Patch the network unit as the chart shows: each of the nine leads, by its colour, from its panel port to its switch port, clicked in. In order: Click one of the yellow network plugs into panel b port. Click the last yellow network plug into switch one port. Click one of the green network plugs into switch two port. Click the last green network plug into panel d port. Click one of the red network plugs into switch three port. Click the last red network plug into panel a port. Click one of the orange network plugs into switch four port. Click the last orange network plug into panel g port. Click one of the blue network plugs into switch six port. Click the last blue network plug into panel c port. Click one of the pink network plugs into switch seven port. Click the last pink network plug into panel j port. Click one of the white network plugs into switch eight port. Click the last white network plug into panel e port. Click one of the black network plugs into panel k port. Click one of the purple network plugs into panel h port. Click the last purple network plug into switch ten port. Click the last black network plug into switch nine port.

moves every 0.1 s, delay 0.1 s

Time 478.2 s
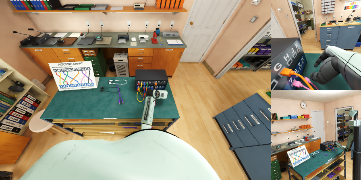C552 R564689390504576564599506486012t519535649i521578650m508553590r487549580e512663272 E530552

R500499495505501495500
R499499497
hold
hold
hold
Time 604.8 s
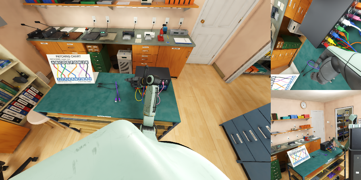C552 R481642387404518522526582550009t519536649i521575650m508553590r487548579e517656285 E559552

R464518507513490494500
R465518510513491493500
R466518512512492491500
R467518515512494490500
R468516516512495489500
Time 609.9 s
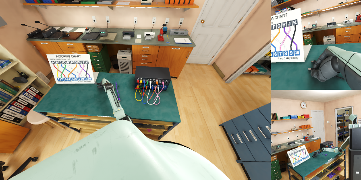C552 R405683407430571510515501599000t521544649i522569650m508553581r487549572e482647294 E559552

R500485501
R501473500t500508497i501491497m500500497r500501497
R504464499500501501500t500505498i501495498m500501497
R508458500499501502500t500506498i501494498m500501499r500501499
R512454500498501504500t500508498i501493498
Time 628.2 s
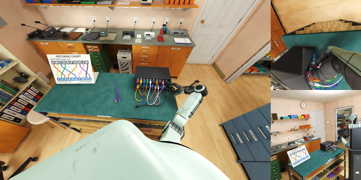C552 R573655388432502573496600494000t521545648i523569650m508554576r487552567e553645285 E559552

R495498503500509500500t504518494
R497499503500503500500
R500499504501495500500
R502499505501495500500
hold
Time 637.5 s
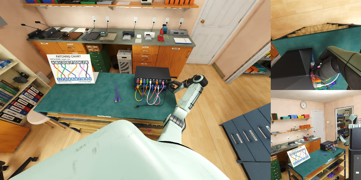C552 R573653391435521573498595470000t515550647i521573651m508554575r487552567e556638294 E559552

R495501504502506499500
R499500506500495501500
R501499506499492501500
hold
R499499505
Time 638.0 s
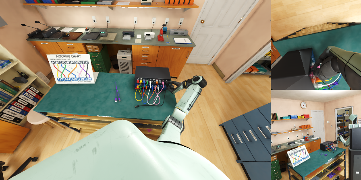C552 R572653390436521574498596471000t515550647i521573651m508554575r487552567e554640292 E559552

hold
hold
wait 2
R499500506
hold
hold
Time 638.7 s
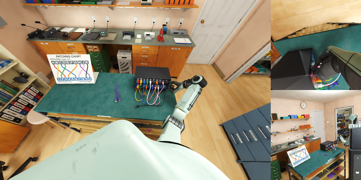C552 R572653391436521574498596471000t515550647i521573651m508554575r487552567e554640293 E559552

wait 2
R499500503502500500500
R499500500505500500500
R499501498506500500500
R499501496505500499500
hold
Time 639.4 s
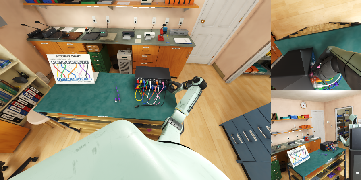C552 R572653390437518575498597476000t516549647i522573650m508554575r487552567e553642290 E559552

R500498498
hold
R500499498
R500500498
hold
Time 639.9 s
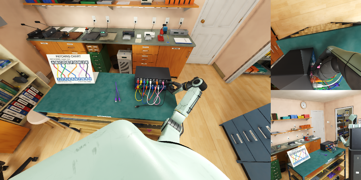C552 R572653389437516576499597478000t517549648i522572650m508554575r487552567e553643288 E559552

hold
hold
Rt504516494i502481493
Rt501500500i500499500
Rt500499500i500501500
hold
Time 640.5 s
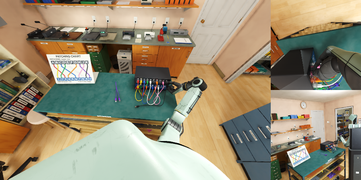C552 R572654389437516576499598478000t517547648i521573651m508554575r487552567e553643288 E559552

Rt501500500i500500499
Ri500500499
Rt500495500i500504500m500500501r500500501
Rt501490500i499505500m500500502r500498506
Rm500499508r500497508
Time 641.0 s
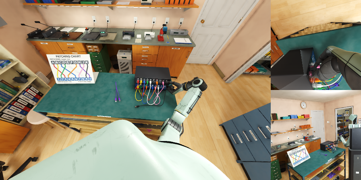C552 R572653389437516576499597478001t517545648i521576650m508554575r487552567e553643288 E559552

Rt502495500i499500500r500497508
Ri500497500r500499506
Rm500500503r500500504
R502499498m500500503
R505498493i500499500
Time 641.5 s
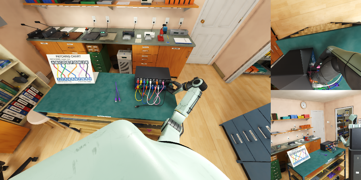C552 R572653389437516576499597478009t519536648i521577650m508552584r487548578e553643289 E559552

R510497488i500499500m499500503r500500501
R513497484
R515496482m500500503
R515496483
R513497485
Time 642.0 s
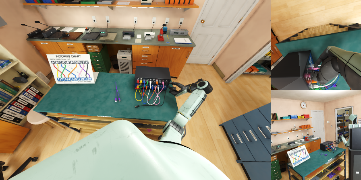C552 R578652382437516576499597478009t519536648i521576650m508552588r487548580e555644286 E559552

R509498488
R506499492
hold
hold
hold
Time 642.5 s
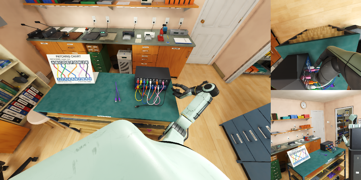C552 R582651377437516576498597478009t519536648i521576650m508552589r487548580e558644283 E559552

R497495499502498499500
R493491498505497498500
R490488498507495496500
R487485498509493495500
R484483497511491493500
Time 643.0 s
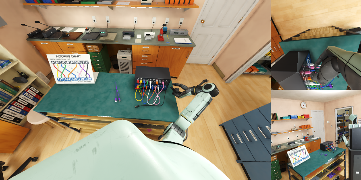C552 R579646376433513573504599486009t519536648i521576650m508552589r487548580e557645282 E559552

R483483497512490492500
R483484496512489493500
R484485496512489493500
R485488496512488492500
R485490495511488492500
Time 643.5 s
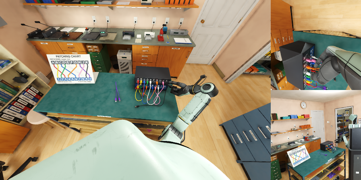C552 R569637373421509561519598511009t519536648i521576650m508552589r487548580e553648281 E559552

R485492495511488492500
R485494495511488492500
R486496495511488492500
R486498495511487492500
R485499495510487492500
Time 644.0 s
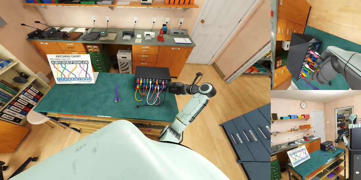C552 R561634370411512543529589536009t519536648i521576650m508552589r487548580e551649279 E559552

R484499494510488492500
R484500494511488492500
R485500494511487492500
R485499494511487492500
R484499494511488492500
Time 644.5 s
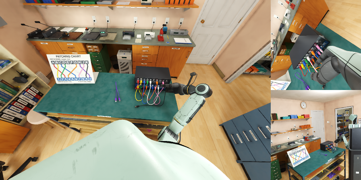C552 R552634366405520524531573561009t519536648i521576650m508552589r487548580e548651279 E559552

R483500493511488492500
R483499493511488492500
R483500493511488492500
R483501492511488493500
R483504492511488493500
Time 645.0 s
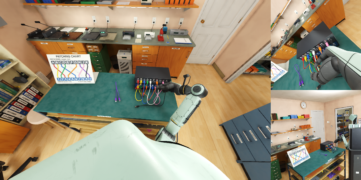C552 R542635361406532507524554581009t519536648i521576650m508552589r487548580e544653277 E559552

R483506493511488492500
R483510493511488492500
R484515493511488492500
R485519493511488492500
R485524493510488492500
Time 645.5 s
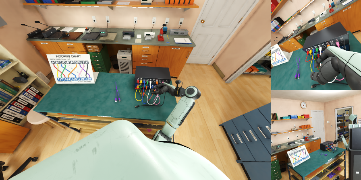C552 R533641356412547494510532594009t519536648i521576650m508552589r487548580e539656274 E559552

R485528494510488492500
R484531494511488492500
R484533493511489492500
R485533493511489492500
R487529494510491493500
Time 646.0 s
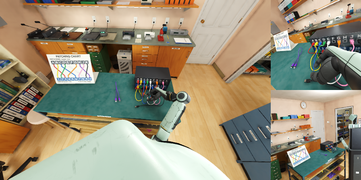C552 R525659352423562486492512599009t519536648i521576650m508552589r487548580e531661268 E559552

R489525495508493494500
R491519496506495495500
R493513497505496497500
R497506499503498498500
hold
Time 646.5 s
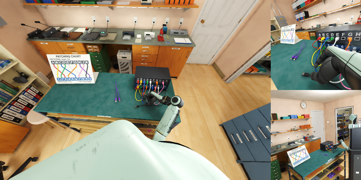C552 R520670350430570486480500598009t519536648i521576650m508552589r487548580e526663262 E559552

R500500500
hold
R499501500
R494504499500499500500
R488507499500498500500
R482511498500498500500
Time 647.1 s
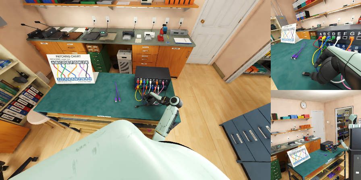C552 R518671350431571486480500598009t519536648i521576650m508552589r487548580e525664261 E559552

R477515498500497500500
R478518497
R481519497500498500500
R487518497
R493514498
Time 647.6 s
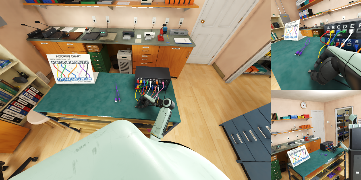C552 R507680349432571482475500597009t520536648i521576650m508552589r487548580e520665257 E559552

R497507499
hold
hold
Rt498500501m499500501
R500500498
hold
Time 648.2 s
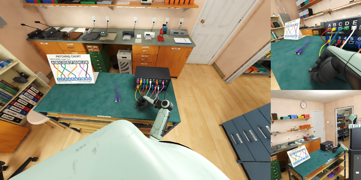C552 R506683348432571483475500597008t521537649i521576650m508552590r487548580e519665255 E559552

R500499497
R500498496t498498500
R501497496t498498500
R501497496t500499500
R501497495m501500500
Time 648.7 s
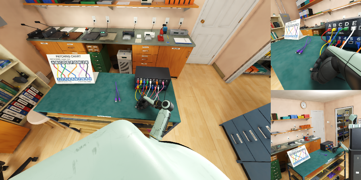C552 R507682347432571483475500597009t518536649i521576650m507552590r487548580e518666254 E559552

R501497495
R501497496
R501498496
R501499496
R501499497
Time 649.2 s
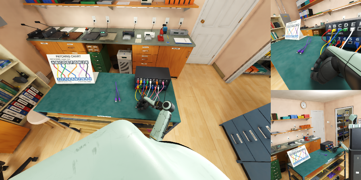C552 R507681344432571483475500597009t519536649i521576650m508552590r487548580e518666253 E559552

hold
R500499500
hold
hold
hold
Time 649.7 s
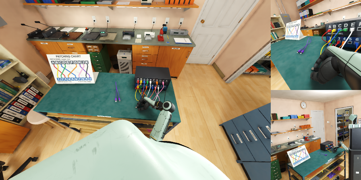C552 R507680344432571483475500597009t519536649i521576650m508552590r487548580e518666252 E559552

R501499498
R502498496
R503499495
R503500496
R501502498
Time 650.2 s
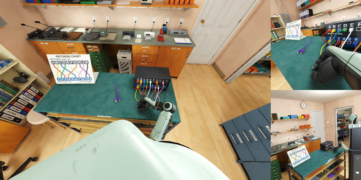C552 R508680342432571483475500597009t519536649i521576650m508552590r487548580e518666252 E559552

R500503499
R501503498
R501503496
R501502495499500500500
R501502495
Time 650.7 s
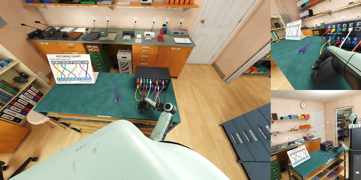C552 R509680341431571483475499597009t519536649i521577651m508552590r487548580e517666251 E559552

R500503495
R500503495i499498499
R501502495
R501501496
R501500496
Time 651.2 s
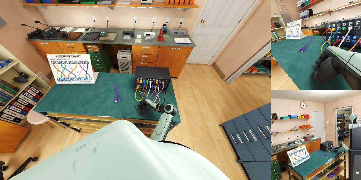C552 R509681338431571483475500597008t519536649i521575650m508552590r487548580e517666249 E559552

R501500496i500501501
hold
Ri500501500
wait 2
R500497499
R500495501
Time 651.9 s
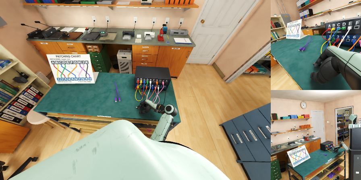C552 R510681337431571482475500597009t519536649i521576650m508552590r487548580e516667248 E559552

R500495508
R500497516
R501500519
R501502518500499500500
R500502510
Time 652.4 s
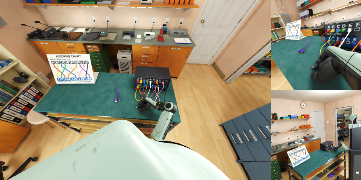C552 R510679343431571482475500597009t519536649i521576650m508552590r487548580e519666253 E559552

hold
hold
hold
hold
R502500496
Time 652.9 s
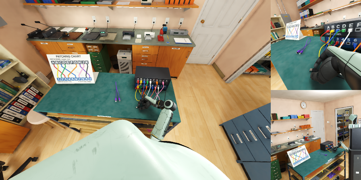C552 R510679345432571482474500597009t519536649i521576650m508552590r487548580e520665256 E559552

R503500491
R503500489
R502501491
R501502496
R500503499
